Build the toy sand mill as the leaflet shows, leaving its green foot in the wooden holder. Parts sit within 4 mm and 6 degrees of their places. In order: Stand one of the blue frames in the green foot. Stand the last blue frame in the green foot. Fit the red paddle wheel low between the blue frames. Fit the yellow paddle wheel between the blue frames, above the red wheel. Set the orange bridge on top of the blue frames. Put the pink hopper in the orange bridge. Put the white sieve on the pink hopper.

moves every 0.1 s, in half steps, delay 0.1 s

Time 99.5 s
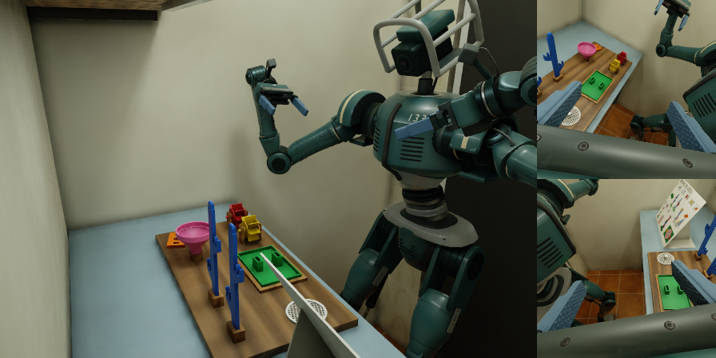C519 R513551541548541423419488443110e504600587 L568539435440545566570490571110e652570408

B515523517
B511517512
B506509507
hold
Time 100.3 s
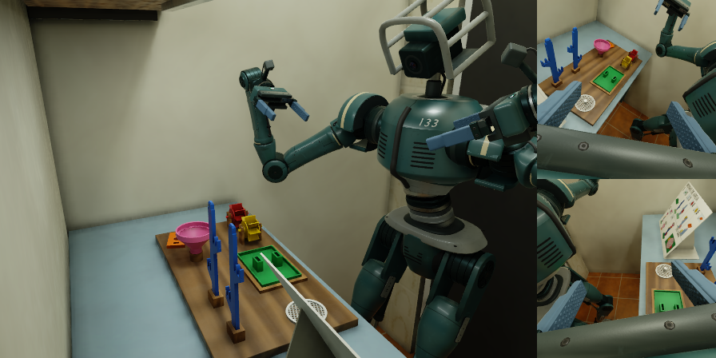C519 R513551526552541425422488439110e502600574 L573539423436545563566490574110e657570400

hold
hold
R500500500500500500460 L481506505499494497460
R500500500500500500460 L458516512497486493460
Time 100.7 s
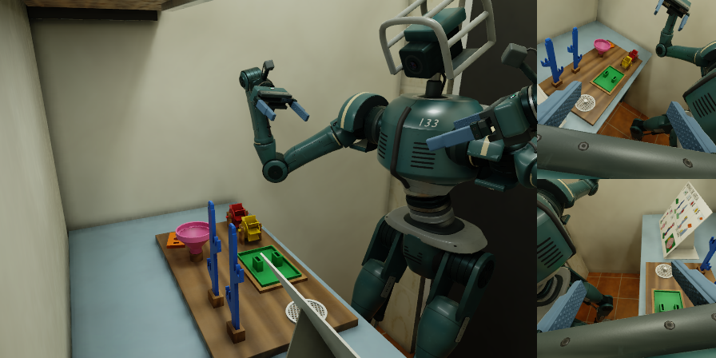C519 R513551525552541425422488439110e502600574 L571540423436546561565489576105e656570400

R500500500500500500460 L432524520497478489460
L415532526496472486460
L404536529495470485467
L398536530496466484500
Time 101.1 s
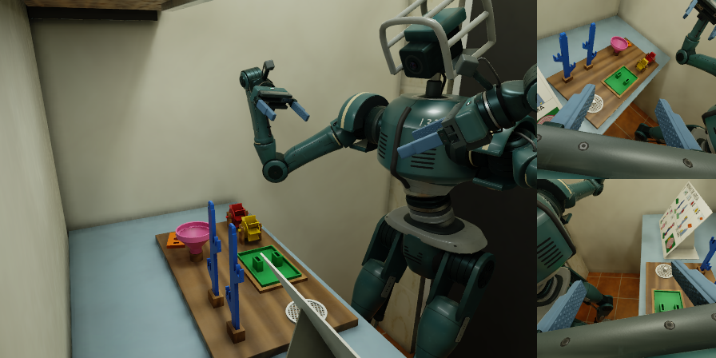C519 R513551525552542425422488439110e502600574 L554547428430554547548486587069e645570397

L397536529496466484500
R499500502500500500460 L398538530493466484500
R500500500500500500460 L399538529493466484500
R500500500500500500464 L399538529496464484500
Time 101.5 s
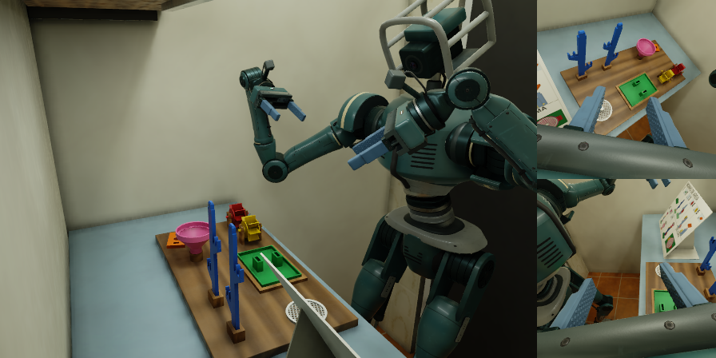C519 R513551525552542425422488439073e502600574 L532555434429565527523486596054e624567397

L399538529496464484500
L401538530494466483500
L401538530494466483500
L402538528496464484500
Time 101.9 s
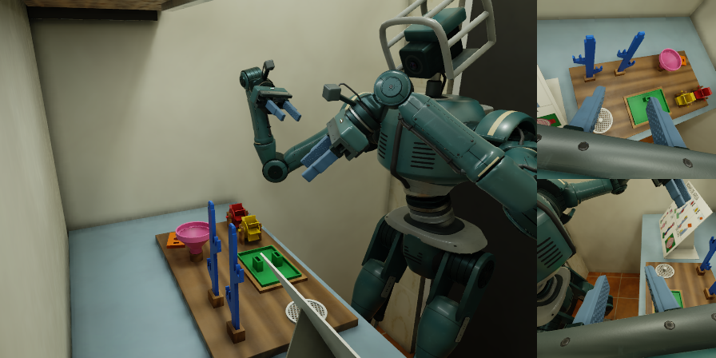C519 R513551525552542425422488439046e502600574 L510563440433574506496488599054e600562404

L402538528495464485500
L404538529493466484500
L404538529494466483500
L404538529496466484500
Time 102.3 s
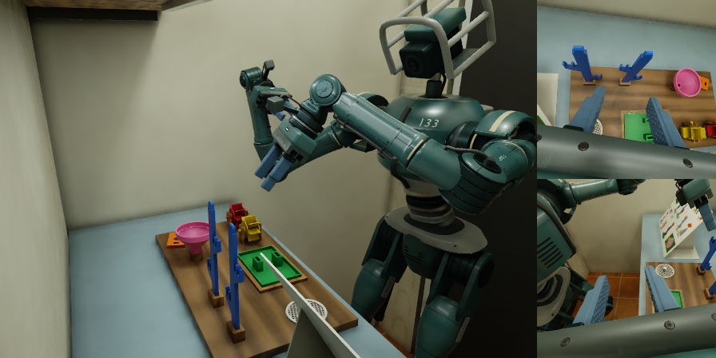C519 R513551525552542425422488439046e502600574 L489571447444582487470494595054e578556420

L411542524496470486500
L420546518495474488500
L444542504497484493500
L470536496
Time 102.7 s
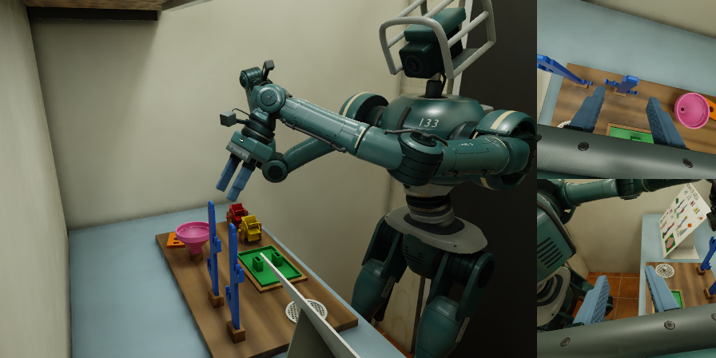C519 R513551525552542425422488439046e502600574 L472580451455586475453500588054e564553440

L488522493
hold
hold
hold
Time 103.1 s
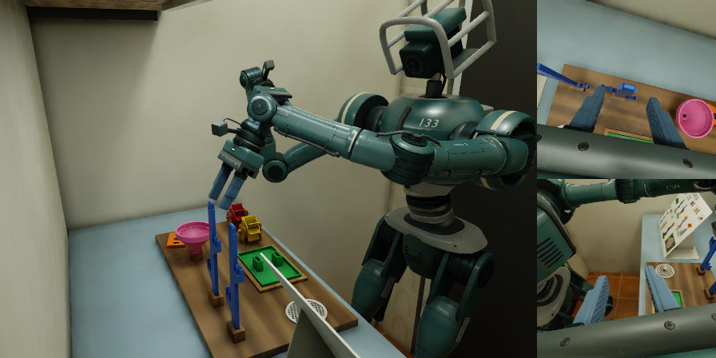C519 R513551525552542425422488439046e502600574 L470583450455586475452500588054e564555441

L491524492500502500500
L480544486501504498483
L479544488501504498500
L482532492
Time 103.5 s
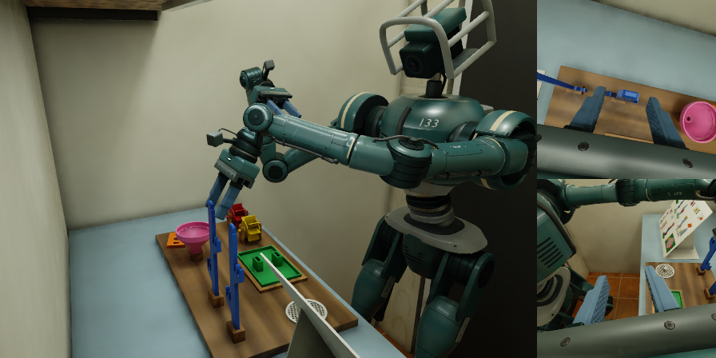C519 R513551525552542425422488439046e502600574 L468589448455586477454500589049e563557441

L485528494
L485528494
L486524492
L489520496
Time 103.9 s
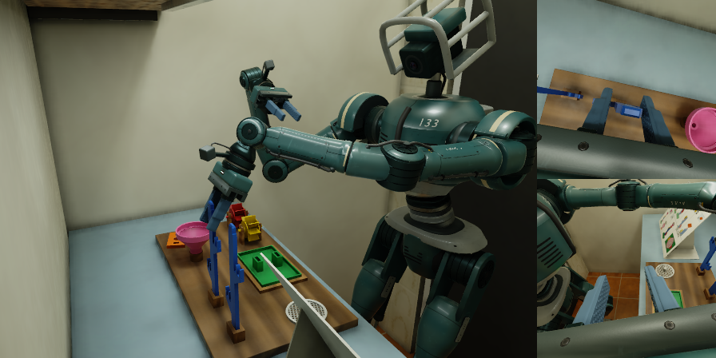C519 R513551525552542425422488439046e502600574 L464596446455586477455500589037e562560445

L495512497
hold
hold
L500500500500500500463
hold
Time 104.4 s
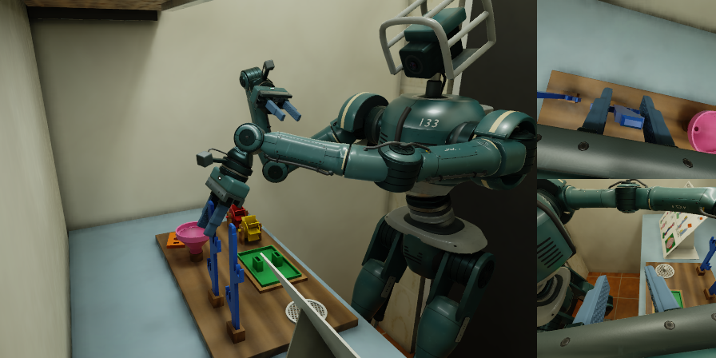C519 R513551525552542425422488439046e502600574 L463597446455586477455500589037e561560446

hold
hold
hold
hold
L500480500
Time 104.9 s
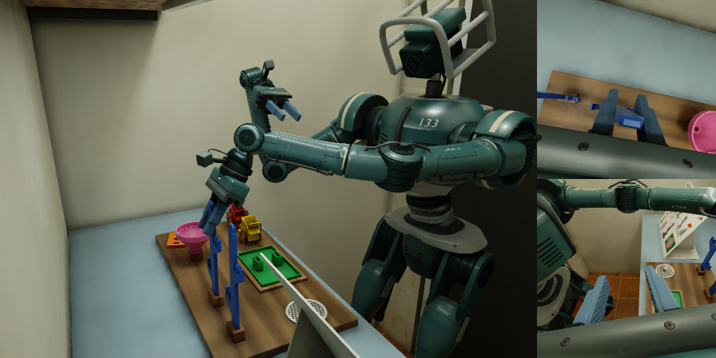C519 R513551525552542425422488439046e502600574 L463597446455586477454500589023e561560446

L500458500
L499434502
L502420504
L514424520
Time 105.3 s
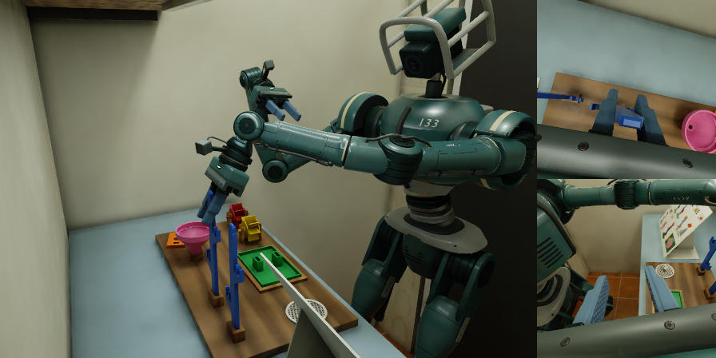C519 R513551525552542425422488439046e502600574 L463589446455586477455500589023e561556448

L528442540
L541470559
L552492573
L555504579500502500500e506516478
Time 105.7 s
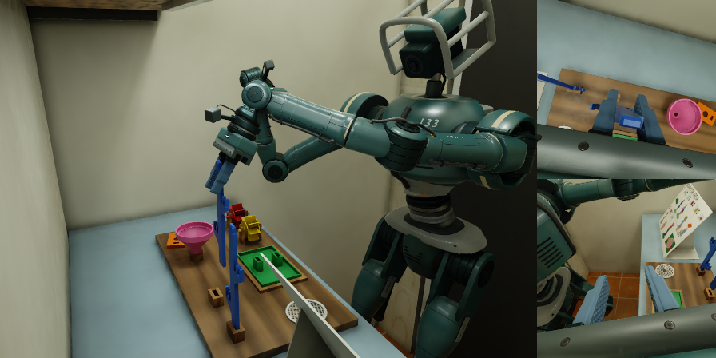C519 R513551525552542425422488439046e502600574 L470576456454586477455500589023e563550444

L557504580e502516489
L553504576
L546504567
L535504551
